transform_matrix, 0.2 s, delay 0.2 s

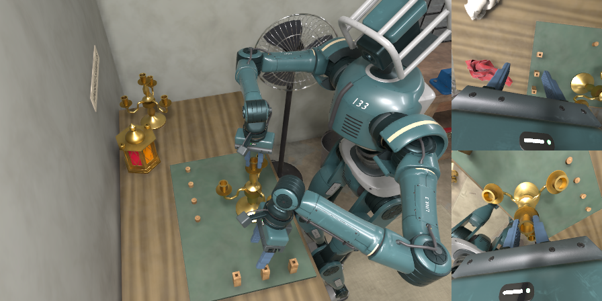R 422 36 261, 0 0 -100, 89 -45 0, 26. L 498 335 273, 31 8 -95, -11 -99 -11, 66. Base. Camera 652 745 1081, -14 -69 -72, -97 23 -3
right matrix: 0.453 0.891 -0.003 0.422 0.891 -0.453 0.000 0.036 -0.001 -0.002 -1.000 0.261; gripper: 0.026
left matrix: 0.944 -0.107 0.313 0.498 -0.137 -0.988 0.075 0.335 0.301 -0.114 -0.947 0.273; gripper: 0.066
base: 0.000 0.000 0.000

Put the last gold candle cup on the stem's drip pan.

right matrix: 0.959 0.285 0.003 0.422 0.285 -0.959 0.004 0.036 0.004 -0.003 -1.000 0.260; gripper: 0.016
